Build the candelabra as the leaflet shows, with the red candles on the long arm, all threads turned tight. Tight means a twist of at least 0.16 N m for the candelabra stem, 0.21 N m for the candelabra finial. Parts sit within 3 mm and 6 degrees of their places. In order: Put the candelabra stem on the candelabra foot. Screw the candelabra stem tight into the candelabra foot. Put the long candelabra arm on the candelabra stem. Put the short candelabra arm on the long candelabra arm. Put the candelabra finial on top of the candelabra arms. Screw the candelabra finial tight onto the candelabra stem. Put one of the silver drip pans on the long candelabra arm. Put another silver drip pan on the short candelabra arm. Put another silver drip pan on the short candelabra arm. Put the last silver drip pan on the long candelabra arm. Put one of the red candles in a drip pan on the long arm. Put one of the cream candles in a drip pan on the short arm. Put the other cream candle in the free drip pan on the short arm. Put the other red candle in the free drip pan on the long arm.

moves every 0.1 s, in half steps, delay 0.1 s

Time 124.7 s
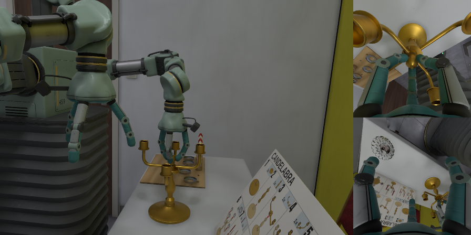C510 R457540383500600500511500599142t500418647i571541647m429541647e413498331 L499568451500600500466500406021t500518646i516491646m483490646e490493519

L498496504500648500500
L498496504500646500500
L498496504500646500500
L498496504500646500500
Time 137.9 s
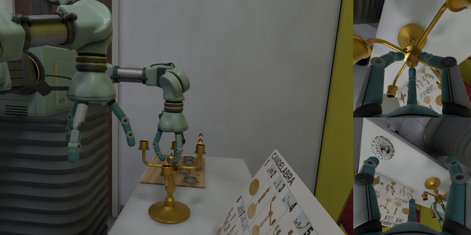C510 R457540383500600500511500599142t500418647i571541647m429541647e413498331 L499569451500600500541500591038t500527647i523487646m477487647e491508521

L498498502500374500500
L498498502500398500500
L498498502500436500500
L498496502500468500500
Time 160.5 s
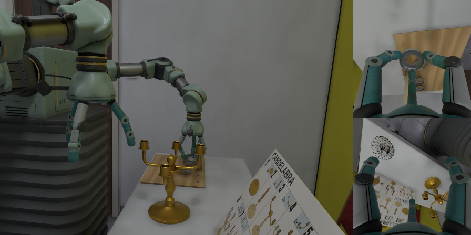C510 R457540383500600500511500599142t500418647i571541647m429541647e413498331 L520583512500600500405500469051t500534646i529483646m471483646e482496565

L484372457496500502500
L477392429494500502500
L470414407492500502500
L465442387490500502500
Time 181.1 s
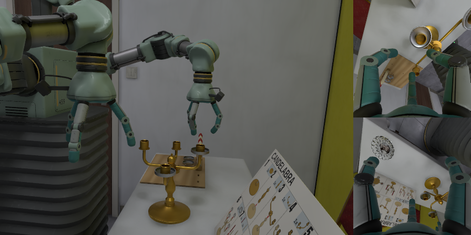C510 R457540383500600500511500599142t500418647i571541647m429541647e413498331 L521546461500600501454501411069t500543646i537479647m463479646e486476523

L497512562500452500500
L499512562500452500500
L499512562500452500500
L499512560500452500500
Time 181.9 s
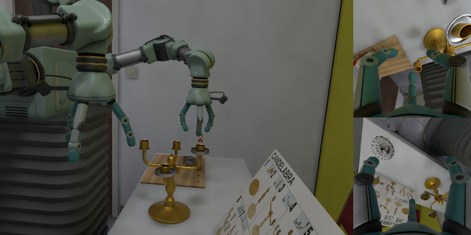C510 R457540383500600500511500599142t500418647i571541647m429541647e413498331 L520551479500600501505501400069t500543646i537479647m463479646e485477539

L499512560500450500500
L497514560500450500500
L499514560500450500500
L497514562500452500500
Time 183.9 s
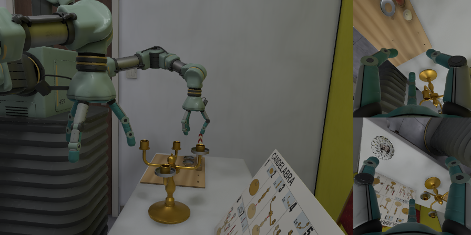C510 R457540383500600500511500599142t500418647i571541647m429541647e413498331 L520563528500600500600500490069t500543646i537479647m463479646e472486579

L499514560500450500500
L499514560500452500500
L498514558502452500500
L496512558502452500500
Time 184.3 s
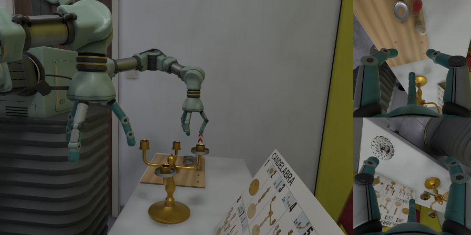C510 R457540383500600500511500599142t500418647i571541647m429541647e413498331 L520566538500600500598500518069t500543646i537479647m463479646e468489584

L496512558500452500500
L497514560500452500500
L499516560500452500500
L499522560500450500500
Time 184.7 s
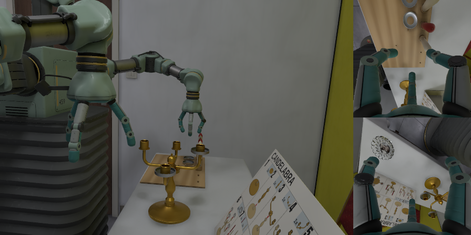C510 R457540383500600500511500599142t500418647i571541647m429541647e413498331 L520568548500600500590500544069t500543646i537479647m463479646e464491589

L498528558500450500500
L496540558500452500500
L498550556500452500500
L498570552500456500500
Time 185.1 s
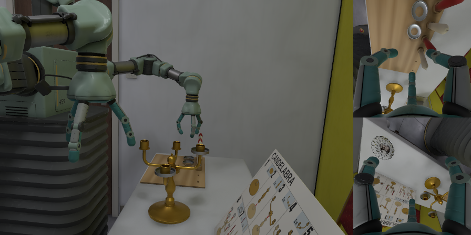C510 R457539383500600500511500599142t500418647i571541647m429541647e413498331 L520574557500600500574500567069t500543646i537479647m463479646e461496593

L498586546502462500500
L497596532502474500500
L497596520502484498500e512544491
L498580508500492498500
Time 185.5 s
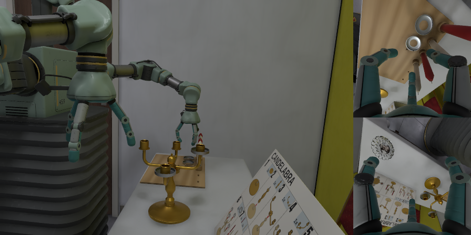C510 R457539383500600500511500599142t500418647i571541647m429541647e413498331 L520586564499600500560500580069t500543646i537479647m463479646e461502594

L498560502
L498534500
hold
hold
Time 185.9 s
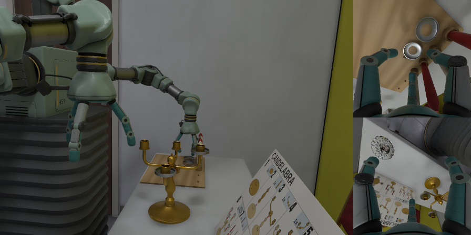C510 R457539383500600500511500599142t500418647i571541647m429541647e413498331 L520597565500600500557500582069t500543646i537479647m463479646e463507593

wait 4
L498498498
hold
hold
L498496498
hold
hold
L498518500
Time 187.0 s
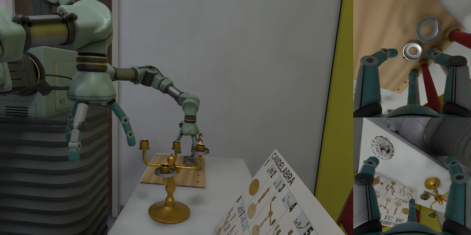C510 R457539383500600500511500599142t500418647i571541647m429541647e413498331 L520598565500600500557500582069t500543646i537479647m463479646e463507593

L496540500
L496556502
L498556500
L498546500
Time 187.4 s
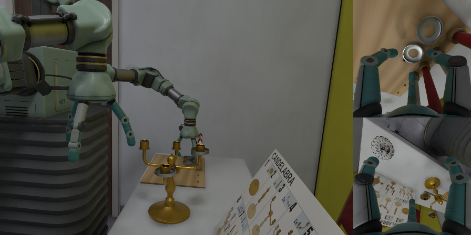C510 R457539383500600500511500599142t500418647i571541647m429541647e413498331 L520605565500600500557500582069t500543646i537479647m463479646e464511591

L498534500
L498518500
L498508500
hold
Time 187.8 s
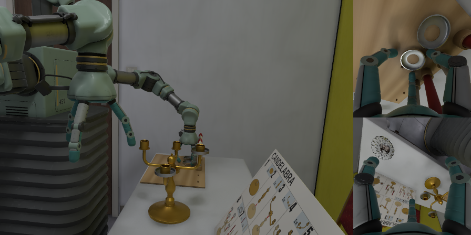C510 R457539383500600500511500599142t500418647i571541647m429541647e413498331 L520610565500600500557500582069t500543646i537479647m463479646e465514590

hold
hold
Lt500496500i496502500m503502500
Lm504502500
Lt500495500i495502500m504502500
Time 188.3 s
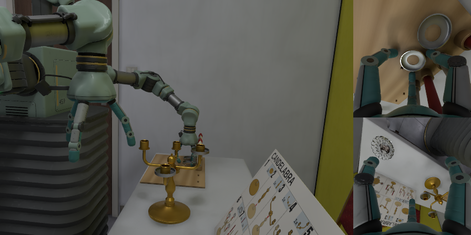C510 R457539383500600500511500599142t500418647i571541647m429541647e413498331 L520611565500600500557500582064t500540646i535480647m465480646e465514590

Lt500495500i495502500m504502500
Li495503500m504502500
Lt500496500i496503500m504502500
Lt500496500i496503500m504502500
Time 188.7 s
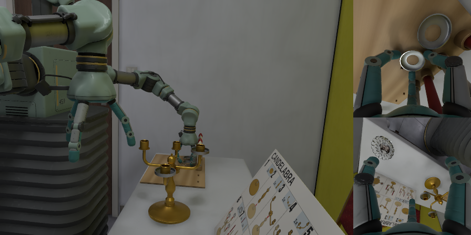C510 R457539383500600500511500599142t500418647i571541647m429541647e413498331 L520611565500600500557500582055t500535646i530483647m469482646e465514590

Lt500501500i495503500m499500500
Lt500498499i496502499m503503499
Lt500494498i492504497m508505497
Lt500490497i490506496m513507496
hold
Lt500491498
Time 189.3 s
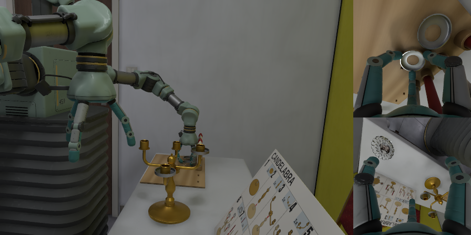C510 R457539383500600500511500599142t500418647i571541647m429541647e413498331 L520611565500600500557500582051t500534646i528484646m470483646e465514590

Lm511506497
hold
hold
L498472500
L496444496
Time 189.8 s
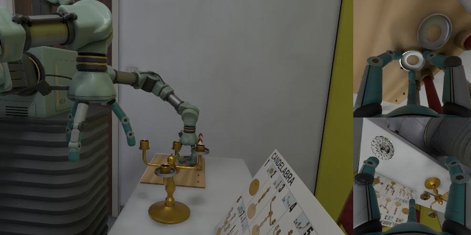C510 R457539383500600500511500599142t500418647i571541647m429541647e413498331 L520611565500600500557500582051t500534646i528484646m470482646e465514590

L493408488
L487388477502502500500
L480380455504502502500
L473384433506504502500i490505497m510508497
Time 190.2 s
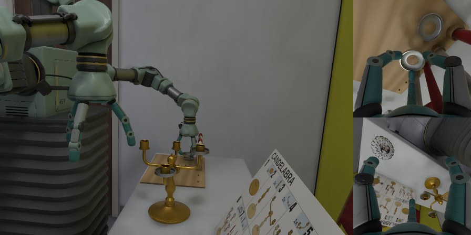C510 R457539383500600500511500599142t500418647i571541647m429541647e413498331 L518594562500600501557499582051t500534646i528484646m470482646e462505593

L464398409506504504500e517436477
L457414394508506504500
L451428386508506504500
L449436380510506504500
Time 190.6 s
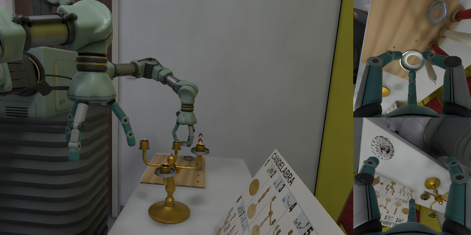C510 R457540383500600500511500599142t500418647i571541647m429541647e413499331 L512579546499600505560497580051t500534646i528484646m470483646e465496589

L449440378508504504500
L449442376508504504500
L449444376508506504500
L449444376508506504500
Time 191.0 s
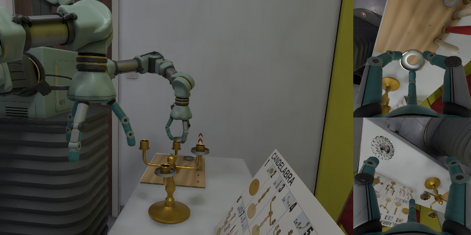C510 R457539383500600500511500599142t500418647i571541647m429541647e413499331 L506571528498600509561494579051t500534646i528484646m470483646e471491582

L449444378508506506500
L449444378508506506500
L449444378508506504500
L449444378508506504500e535456376
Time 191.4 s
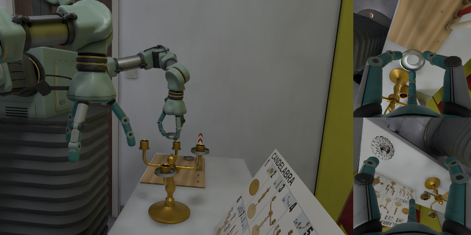C510 R457540383500600500511500599142t500418647i571541647m429541647e413499331 L498562508496599515564492576051t500534646i528484646m470483646e479484566

L449442378508504504500e529460371
L449442378508504504500e520460369
L449444378508506504500
L449444378508506504500
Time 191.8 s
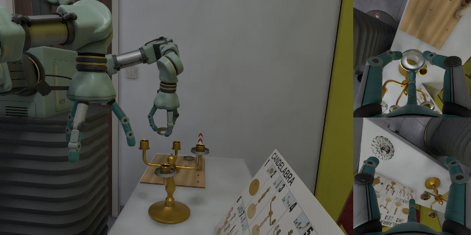C510 R457540383500600500511500599142t500418647i571541647m429541647e413498331 L489552485494598521567488574051t500534646i528484646m470483646e485476541

L449444378508506504500i490506497m511506497
L449444380508506504500
L453448388506504504500
L456460400506504504500
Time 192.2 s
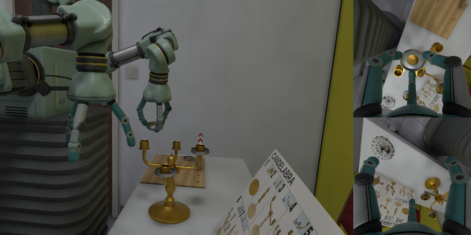C510 R457540383500600500511500599142t500418647i571541647m429541647e413498331 L481543465493596526569486571051t500534646i528484646m470483646e483470519

L465492421504504504500
L474524443
L485546469
L493548486500500500500
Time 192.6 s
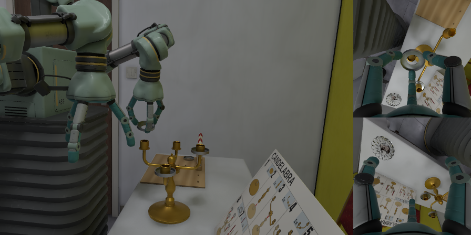C510 R457540383500600500511500599142t500418647i571541647m429541647e414498331 L477544454492596528571486569051t500534646i528484646m470483646e482470508

L496534498
L498518502
L496508502
hold
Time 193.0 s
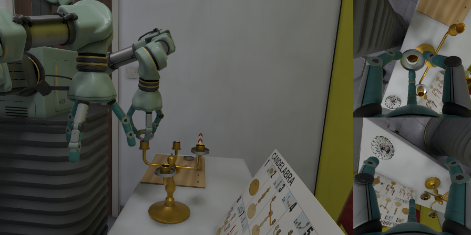C510 R457540383500600500511500599142t500418647i571541647m429541647e414498331 L476550453492596528571486569051t500534646i528484646m470483646e483475505

L498502502
hold
hold
hold
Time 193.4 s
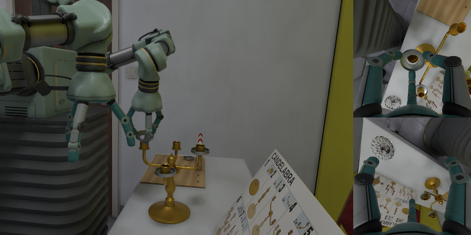C510 R457540383500600500511500599142t500418647i571541647m429541647e413498331 L476550453492596528571486569051t500534646i528484646m470483646e483476505

hold
hold
hold
L496498504
L496498506
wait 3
L498500502
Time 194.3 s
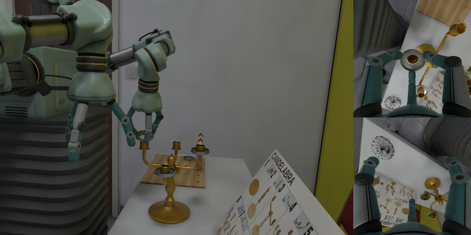C510 R457540383500600500511500599142t500418647i571541647m429541647e413498331 L476550453492596528571486569051t500534646i528484646m470483646e483476505

L498504500
L498506500
L498506502
L498506504
L496506506
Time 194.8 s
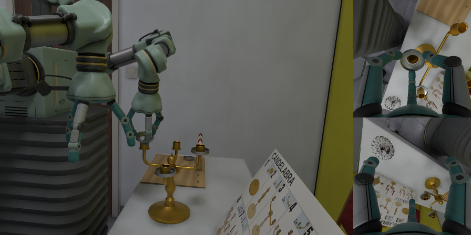C510 R457540383500600500511500599142t500418647i571541647m429541647e413498331 L476551453492596528571486569051t500534646i528484646m470483646e483477505

L496506506498500500500
L496504508494500498500
L496504508486500497500
L496504510480500495500
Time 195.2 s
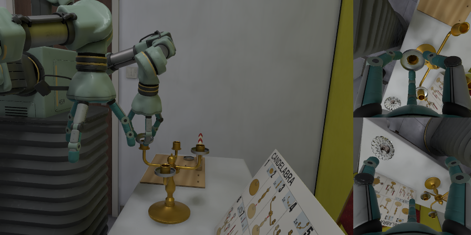C510 R457540383500600500511500599142t500418647i571541647m429541647e413498331 L476553454492596527571487569051t500534646i528484646m470483646e484478507

L496506510472500493500
L496508510470500493500
L496512510470500493500
L496516508474500493500
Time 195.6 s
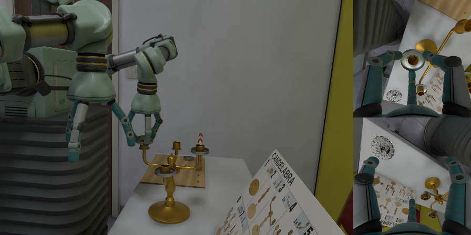C510 R457540383500600500511500599142t500418647i571541647m429541647e414498331 L476554454496599512571494571051t500534646i528484646m470483646e487481517

L496516504480500495500
L496516502486500497500
L496512502
L498510504
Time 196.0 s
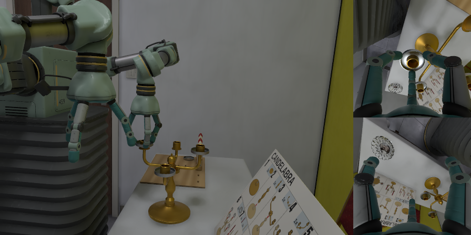C510 R457540383500600500511500599142t500418647i571541647m429541647e413498331 L476557455498600502570500571051t500534646i528484646m470483646e488484522

L498506504
Li491506497m511508497
hold
hold
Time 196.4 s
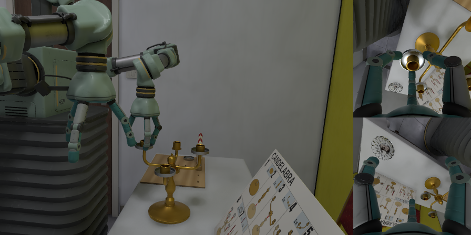C510 R457540383500600500511500599142t500418647i571541647m429541647e413498331 L476559455499600500570501571051t500534646i528484646m470483646e489485523

L498496502i492505497m510507497
Lt500496499i496502499m504503499
L498494502t500501500i500499500m499500500
L498490502t500502500i501499500m498499500
L498468502t500503500i503499500m498499500
L498446504t500504500i504498500m497498500
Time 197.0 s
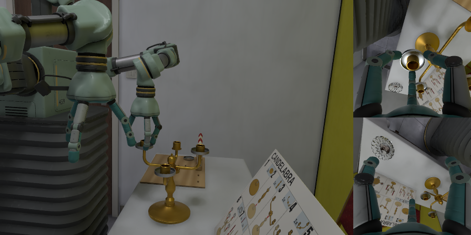C510 R457540383500600500511500599142t500418647i571541647m429541647e413498331 L476557455499600500570501571056t500537646i530483647m468482647e488484523

L503428518t500506500i508496500m495497500
L512428540500498500500
L523454569i504497500
L532488597500496500500
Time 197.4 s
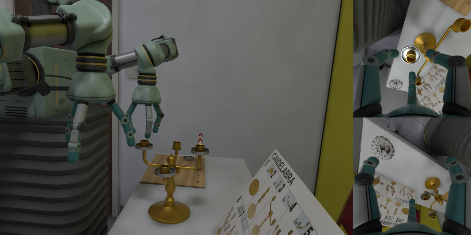C510 R457540383500600500511500599142t500418647i571541647m429541647e413498331 L478547459499600500570501572068t500542646i537479647m464479646e487478529

L539520616500496500500
L543534626500494500500
L544540628500494500500
L544542630
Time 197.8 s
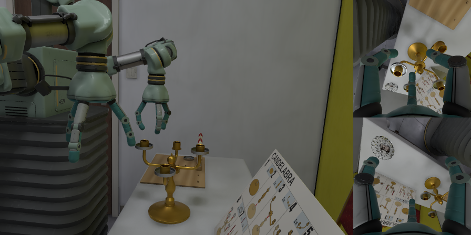C510 R457540383500600500511500599142t500418647i571541647m429541647e413498331 L485551479499600500568501574069t500542646i537479647m463479646e485481548

L542542630500496498500
L544542630500496498500
L544542630500494498500
L546542630502494500500
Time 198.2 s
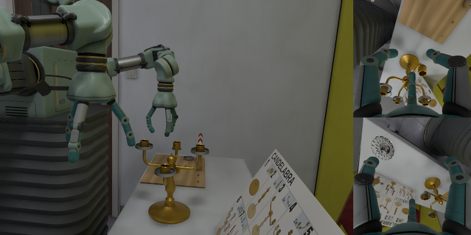C510 R457540383500600500511500599142t500418647i571541647m429541647e413498331 L491557497499600499566501575069t500542646i537479647m463479646e481485564

L546542630502494500500e450522592
L546540630
L544540630500494498500
L544540630
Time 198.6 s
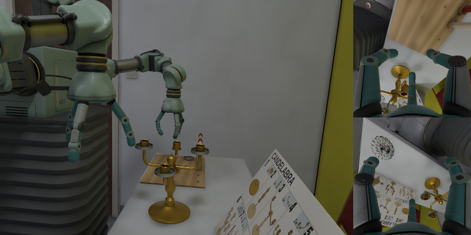C510 R457540383500600500511500599142t500418647i571541647m429541647e413498331 L500565521499600500564501577069t500542646i537479647m463479646e470490583

L544542630500494498500
L546542630502494500500
L546542630502494500500
L546542630
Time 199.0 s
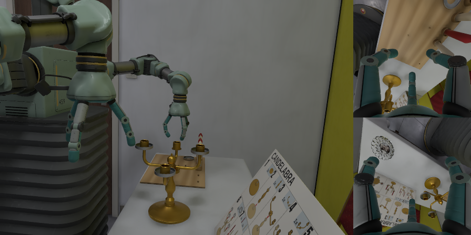C510 R457539383500600500511500599142t500418647i571541647m429541647e413498331 L507573542499600500561501579069t500542646i537479647m463479646e462495593

L544540630500496498500
L544542628500494498500e479520521
L544540628
L543540624502494498500
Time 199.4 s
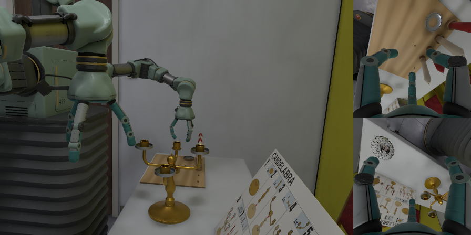C510 R457539383500600500511500599142t500418647i571541647m429541647e413498331 L514579561499600499559501581069t500542646i537479647m463479646e457498597

L539540610
L530544591
L521556565
L512566542500498498500
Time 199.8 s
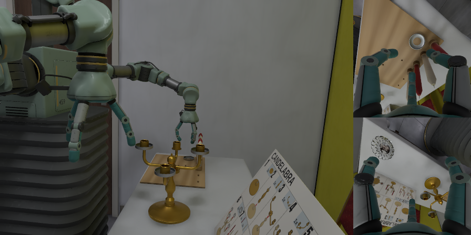C510 R457539383500600500511500599142t500418647i571541647m429541647e413499331 L520588580500600500558501582069t500542646i537479647m463479646e457503598

L505564520
L502554508
L500532500
hold
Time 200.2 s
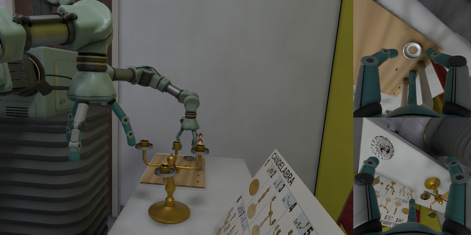C510 R457539383500600500511500599142t500418647i571541647m429541647e413499331 L521597583500600499557501582069t500542646i537479647m463479646e458508597

hold
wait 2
L498498500
hold
L498510500
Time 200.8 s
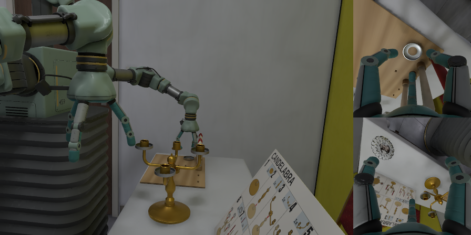C510 R457539383500600500511500599142t500418647i571541647m429541647e413499331 L521598583500600500557500582069t500542646i537479647m463479646e458509597

L496528500
L496546500
L496554500
L498550498
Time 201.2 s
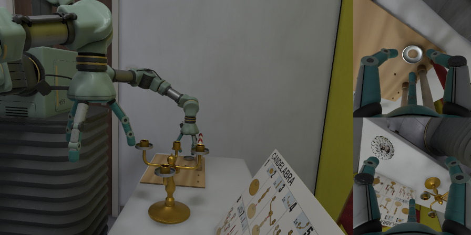C510 R457539383500600500511500599142t500418647i571541647m429541647e413499331 L521605583500600500557500582069t500542646i537479647m463479646e460512596

L498540498
L498526498
L498514500
hold
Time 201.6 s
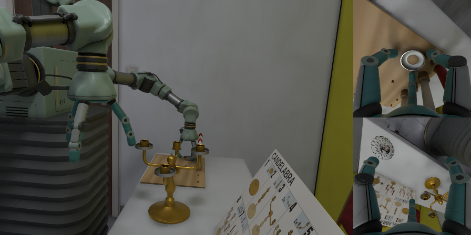C510 R457539383500600500511500599142t500418647i571541647m429541647e413499331 L521610583500600500557500582069t500542646i537479647m463479646e461516594

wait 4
L498496498
L498496496
hold
hold
